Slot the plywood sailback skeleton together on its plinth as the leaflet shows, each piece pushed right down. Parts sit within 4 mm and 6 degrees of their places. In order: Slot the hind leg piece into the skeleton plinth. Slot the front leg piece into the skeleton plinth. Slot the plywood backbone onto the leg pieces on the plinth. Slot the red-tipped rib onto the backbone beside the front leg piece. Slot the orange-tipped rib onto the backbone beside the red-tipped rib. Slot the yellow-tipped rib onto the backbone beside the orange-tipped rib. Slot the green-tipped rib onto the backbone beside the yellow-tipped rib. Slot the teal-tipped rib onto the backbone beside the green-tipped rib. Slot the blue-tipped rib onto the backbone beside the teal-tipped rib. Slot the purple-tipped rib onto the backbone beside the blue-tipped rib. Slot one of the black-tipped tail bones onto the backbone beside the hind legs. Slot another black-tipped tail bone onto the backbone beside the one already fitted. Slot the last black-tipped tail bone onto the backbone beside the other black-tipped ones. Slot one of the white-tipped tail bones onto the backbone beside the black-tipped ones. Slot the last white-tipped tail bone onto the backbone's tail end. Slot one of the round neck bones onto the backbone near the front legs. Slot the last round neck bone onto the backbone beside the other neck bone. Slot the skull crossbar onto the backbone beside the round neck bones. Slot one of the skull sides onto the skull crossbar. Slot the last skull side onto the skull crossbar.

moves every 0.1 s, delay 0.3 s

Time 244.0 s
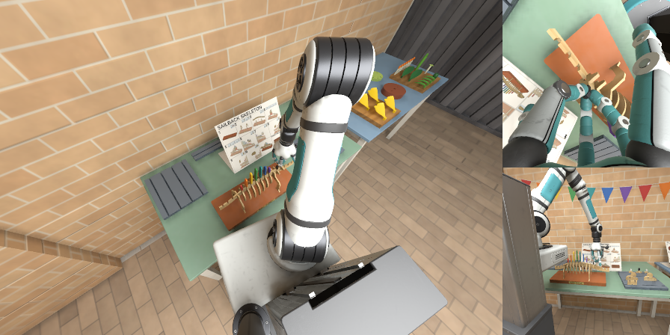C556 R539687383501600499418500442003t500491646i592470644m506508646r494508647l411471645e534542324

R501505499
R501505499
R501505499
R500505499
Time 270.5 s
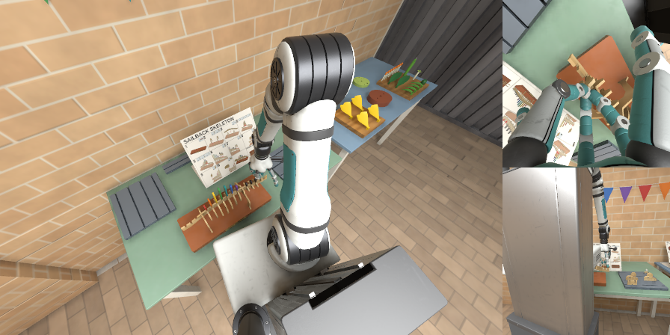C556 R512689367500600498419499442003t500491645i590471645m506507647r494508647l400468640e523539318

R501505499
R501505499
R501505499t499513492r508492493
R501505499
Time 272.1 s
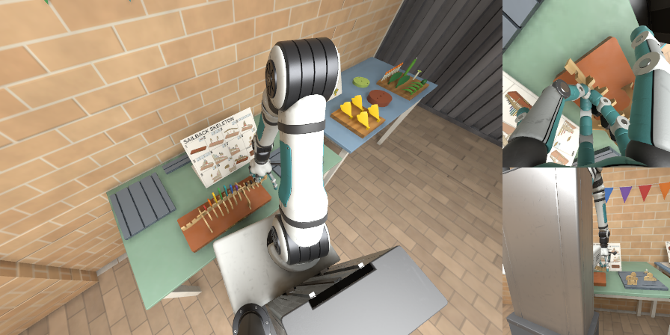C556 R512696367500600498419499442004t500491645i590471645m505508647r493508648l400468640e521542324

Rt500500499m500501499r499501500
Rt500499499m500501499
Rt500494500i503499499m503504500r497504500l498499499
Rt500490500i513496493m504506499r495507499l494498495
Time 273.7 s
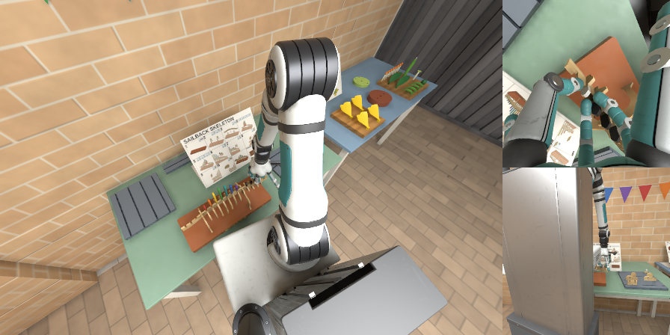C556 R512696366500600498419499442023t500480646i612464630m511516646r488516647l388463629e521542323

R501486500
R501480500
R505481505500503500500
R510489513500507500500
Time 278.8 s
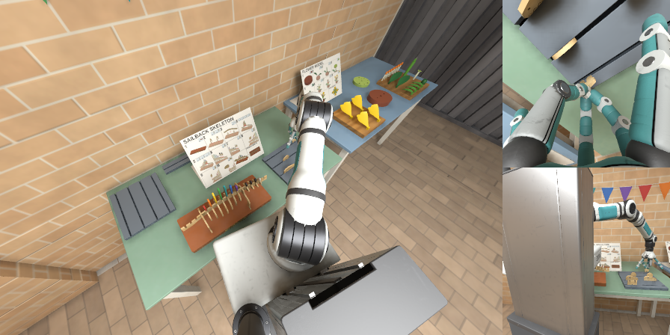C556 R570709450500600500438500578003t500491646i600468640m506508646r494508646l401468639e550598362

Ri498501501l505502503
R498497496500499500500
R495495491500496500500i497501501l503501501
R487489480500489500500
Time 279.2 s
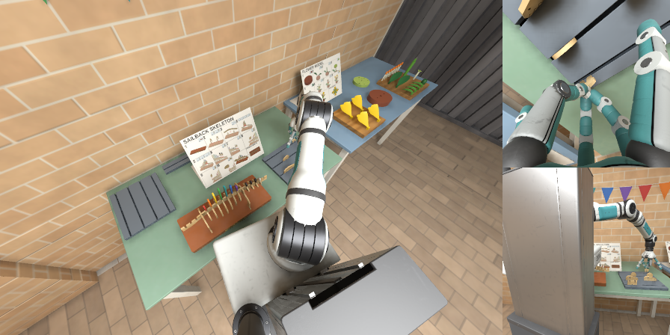C556 R570709450500600500438500578003t500491646i595469642m506508646r494508646l408470644e550598362

R479483468500483500500i497501501
R472475458500478500500i496501502
R468472452500475500500
R466469448500473500500
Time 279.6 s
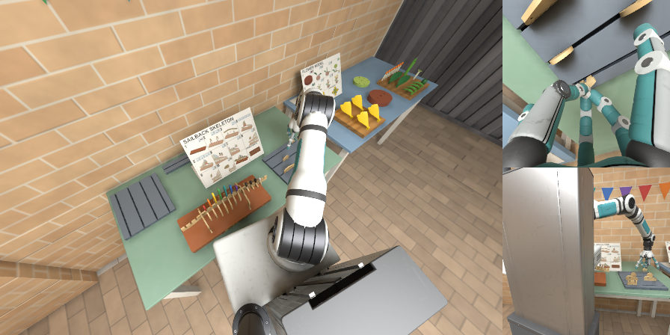C556 R565705442500600500427500568003t500491646i592470644m506508646r494508646l411471645e548586358

R464467445499471500500
R462468443499469500500
R461473443499469500500
R462480443499469500500
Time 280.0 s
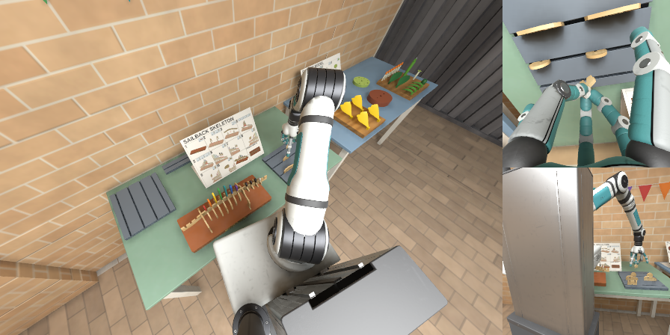C556 R551693420500600501406500534003t500491646i589471645m506508646r494508646l411471645e540561345

R463488443499469500500
R463495443498469501500
R463499444498470501500
R467504450499473500500
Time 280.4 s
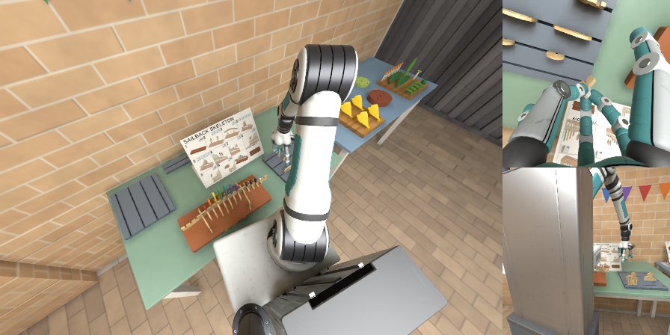C556 R534684396500600501401500487003t500491646i589471645m506508646r494508646l411471645e532545328

R473509458499477500500
R482509471499484501500
R490506485500492501500
R497503494500497501500
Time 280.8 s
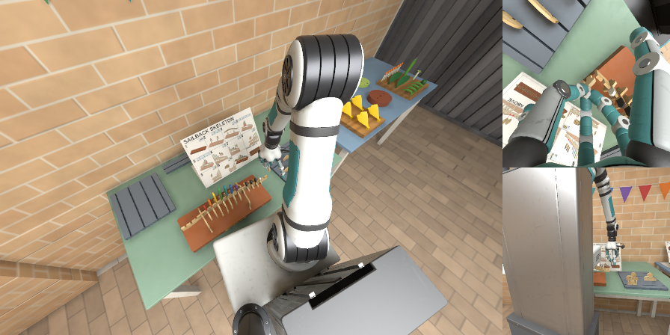C556 R520686375501600500414500449003t500491646i589471645m506508646r494508646l411471645e526539319

R500501498
hold
hold
hold
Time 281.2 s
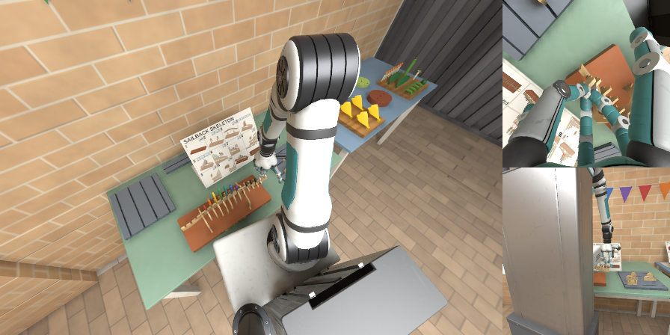C556 R517688371500600500419500442003t500491646i589471645m506508646r494508646l411471645e525539318

hold
hold
R502500499
hold
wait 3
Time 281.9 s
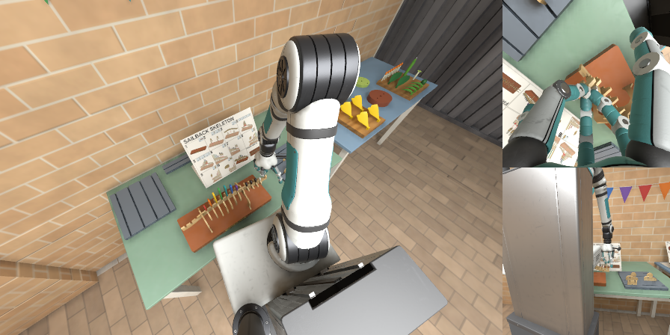C556 R517688371500600499418499442003t500491646i589471645m506508646r494508646l411471645e525539318

R501500500
R501501500
R500501499499501500500
R500502499
R501504499500500500500
R501505500
R501504500
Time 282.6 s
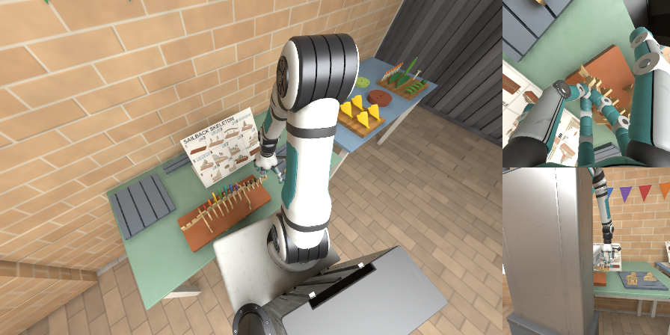C556 R517689371500600499418499443003t500491646i589471645m506508646r494508646l411471645e525539319

R501504499m493489492r507491493
R501505499
R501505499
R501505499
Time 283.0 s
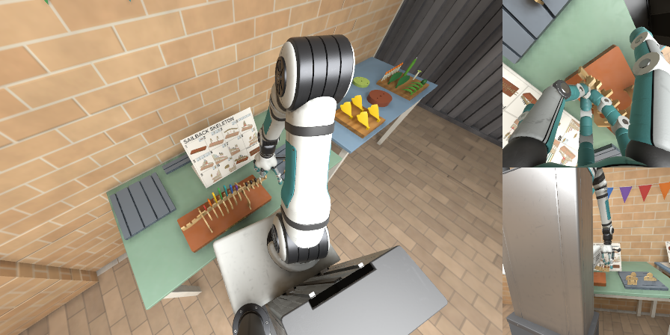C556 R517691371500600499418499443003t500491646i589471645m506508646r494508646l411471645e525540321

R501505499
R500505500
R500505500
R501505499
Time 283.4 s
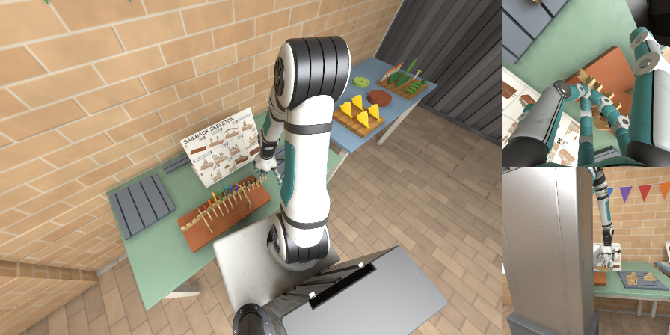C556 R517693371500600499418499443003t500491646i589471645m506507646r494508646l411471645e525542323

R501505499
R501505499
R501504499
R501501499
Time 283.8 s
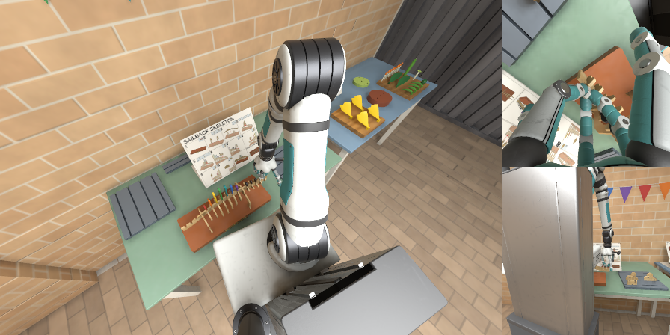C556 R517696371500600499418499443003t500491646i589471645m506507646r494508646l411471645e524543326

hold
hold
Rm493490493r507491494
Rt500506497m497495497r503496498
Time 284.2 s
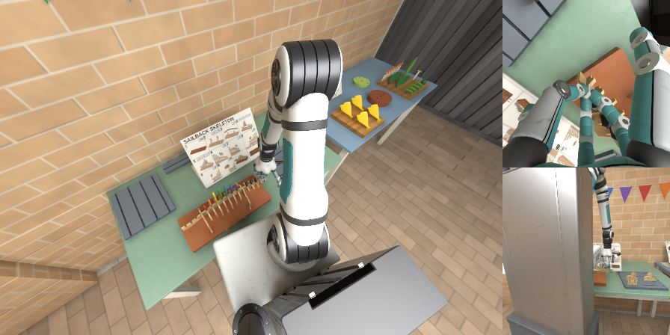C556 R517697371500600499418499443003t500491646i589471645m506507646r494508646l411471645e524544326

Rt500499500m500499500r500500499
Rm501500500r500501500
Rm500501499
Rt500500499m501501499r500501499
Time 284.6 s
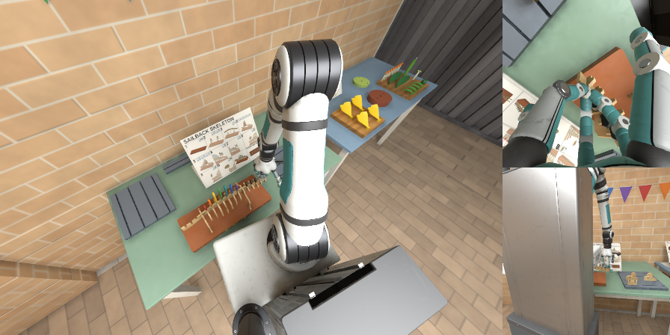C556 R517697371500600499418499443005t500490646i589471645m507508647r494508647l411471645e524544326

Rt500499499m501501499r499501499
Rt500495500i503499499m503504500r497504500l497499499
Rt500492500i513496493m504506500r496506500l487496493
Rt500494501i516495490l484495491
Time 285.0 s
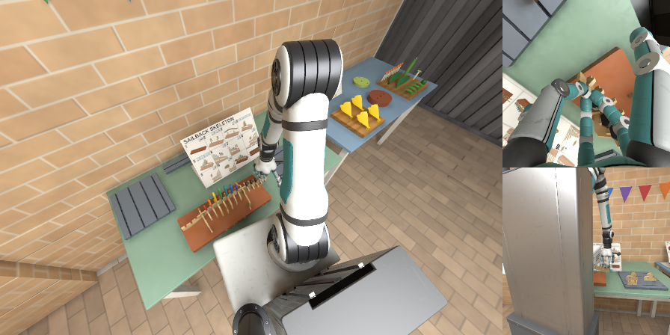C556 R517697371500600499418499443008t500488646i589471645m508509646r493510646l411471645e524544326

Ri516495489l485495490
Ri511496492m500502501l489497492
Ri508497493l493498494
Rl495498495
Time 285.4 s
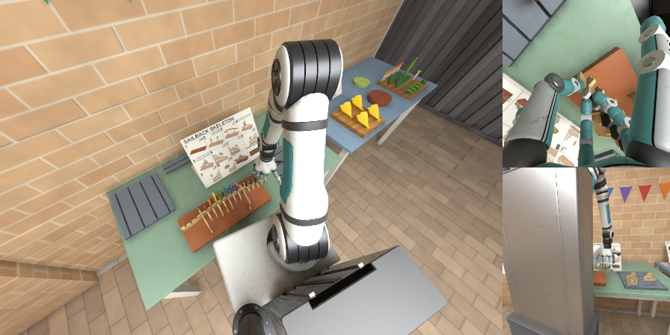C556 R517697371500600499418499443021t500481647i604466637m512515646r489515646l395466636e524544327

Ri503499497
hold
hold
Ri504499496
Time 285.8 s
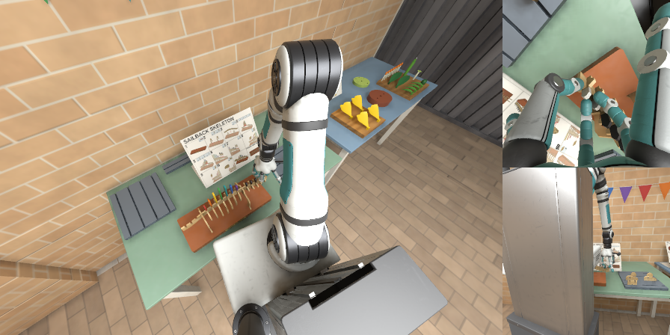C556 R517697371500600499418499443022t500481647i609464633m511516647r489515646l389464630e524544327

R501498499
R501496499
R500493499
R502486501500501500500
R504478503500504500500
R510478511500511500500
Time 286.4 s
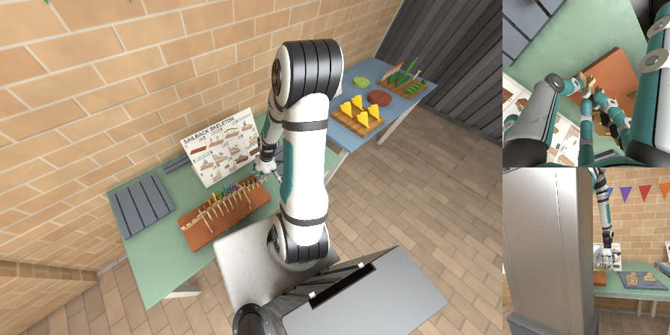C556 R517696371500600499418499443022t500481647i610464632m511516647r489515646l388463629e524543325

R518485522500521500500
R527494533500531500500
R534500541500538500500
R538509545500542499500
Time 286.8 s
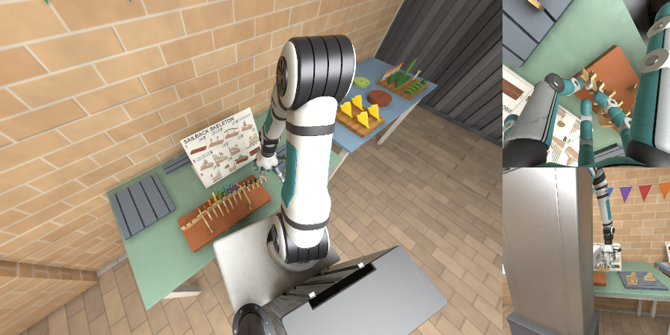C556 R520688375500600499412499453022t500481647i610464632m511516647r489515646l388463629e527540321

R539520546501544499500
R538530545501544499500
R538537545501544499500
R534537541501540499500
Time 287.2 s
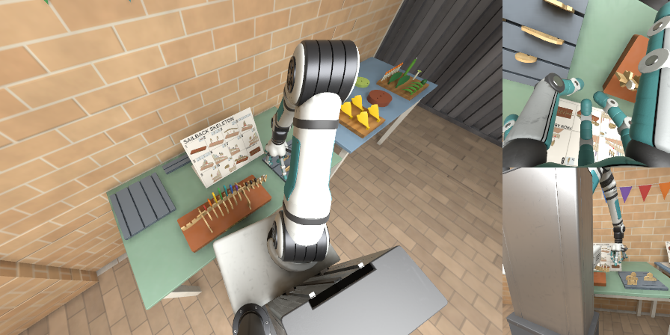C556 R535691392499600499400500510022t500481647i610464632m511516647r489515646l388463629e534549334

R529532534501533499500
R520522523501523499500
R510512512501513500500
R504504505501506500500
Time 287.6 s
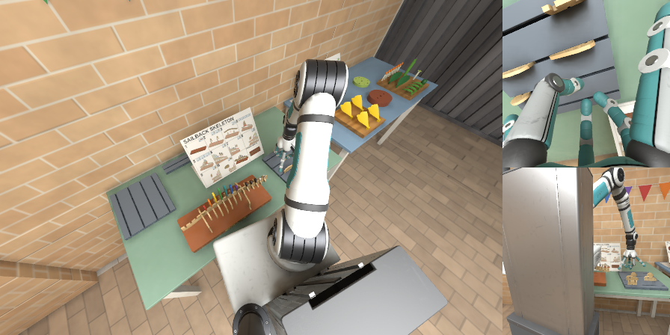C556 R550706411500600499425500566022t500481647i610464632m511516647r489515646l388463629e542566349

hold
hold
hold
hold
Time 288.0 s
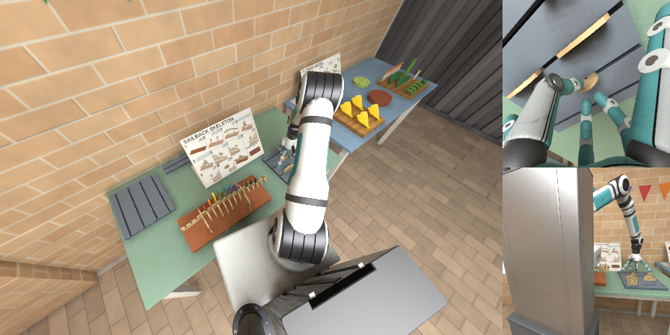C556 R554711416500600499438500579022t500481647i610464632m511516647r489515646l388463629e543570352

hold
R499499499
hold
R499498499
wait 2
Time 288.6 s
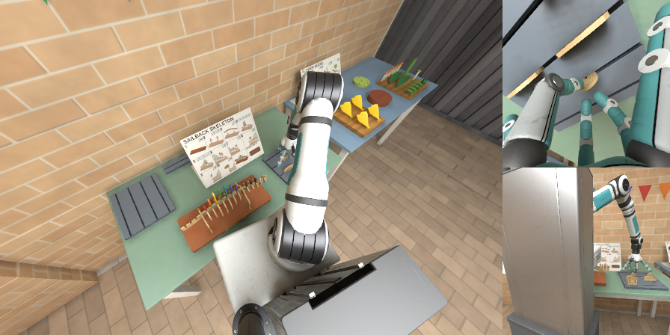C556 R554711416500600500438500578022t500481647i610464632m511516647r489515646l388463629e543570352

R500506499t500503500i502499498m499498500r501499501
R500512499501500500500t500505500m497495500r502497501
R500512499t500505500r503496500
R500507499t500506500m496495500r503495500
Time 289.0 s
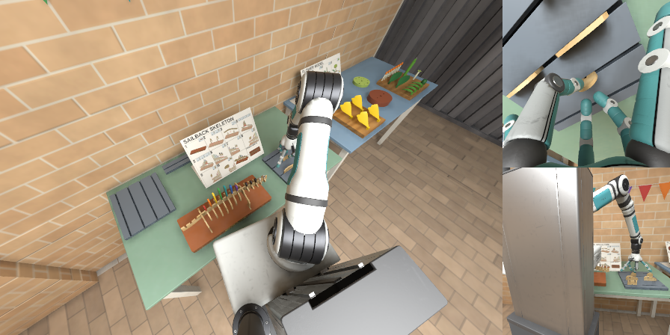C556 R554712416500600500438500578022t500482647i610464632m511516647r489515646l388463629e543571352

R500503499t500505500m496495500r503495500
Rt500506500m496495500r503495500
Rt500506499m496494500r504495499
Rt500502499m498497498r503496499
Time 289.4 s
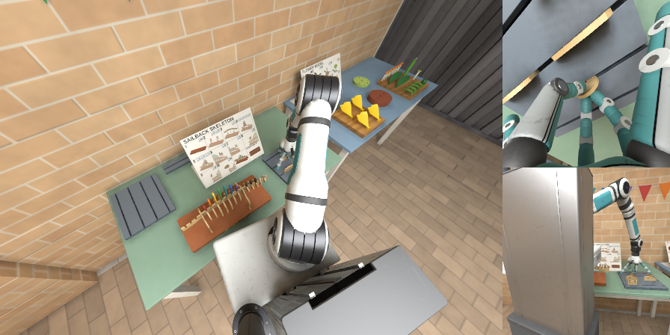C556 R554716416500600500438500578009t500489647i611464631m507510648r492511647l388463629e543573353

Rt500506496i501500499m495493495r505495496l501501501
Rt500512493i498501501m493490492r507491493l504502504
R500497499t500516490i495502504m491488490r509489491l506502505
R500494499i494502505r508490492l506502505
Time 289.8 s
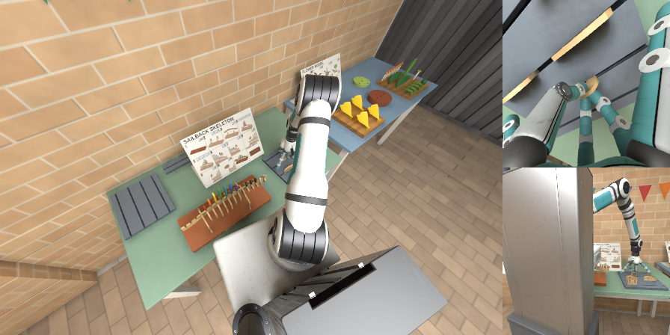C556 R554716416500600500438500578005t500490648i610464631m506508648r493508648l388463629e543573354

R500490499i496501503m491489491l506502505
R500488499t500514491i498501501l506502505
R500488500i499500501l506502504
R500490500l506502504
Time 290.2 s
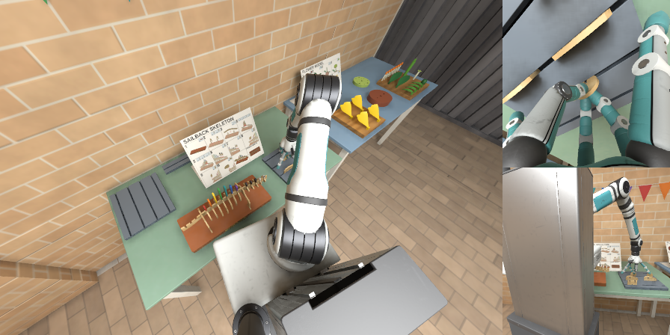C556 R554714416500600500438500578003t500491647i602467639m506508647r493508647l394466635e543572353

Rl507502504
Ri501500499l507502504
R500499499l507502504
Rl507502503
